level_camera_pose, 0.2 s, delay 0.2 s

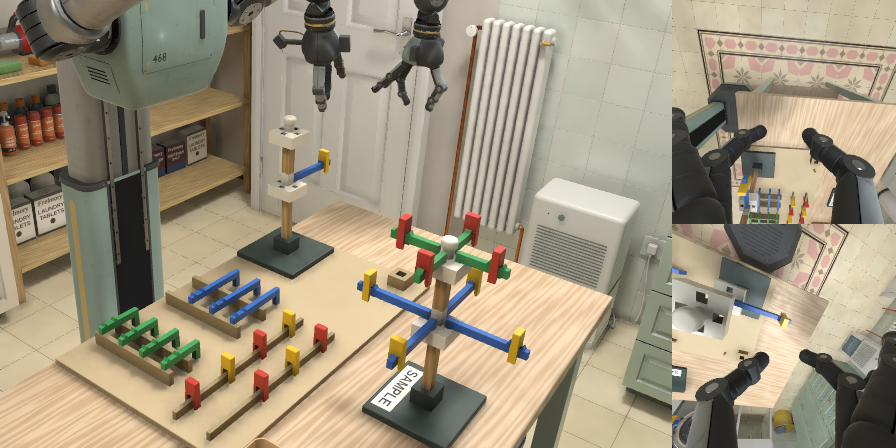R 3 454 1431, 10 99 13, 14 -15 98, 34, tips 0 -26 145, 23 102 129, 0 25 147, -23 100 132. L 217 500 1593, -1 100 0, 82 1 -57, 41, tips 0 30 145, 23 -103 129, 0 -28 147, -23 -102 130. Base. Camera 795, 3 46 89, 100 -6 0
R501614608510599513514485598034t500500500i500500500m500500500r500500500 L554625648499600500582501443041t500500500i500500500m500500500r500500500 B500500500

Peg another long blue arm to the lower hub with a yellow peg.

R494607581506599509460494592034r500503497 L554625648499600500582501443040i500499499r500498499
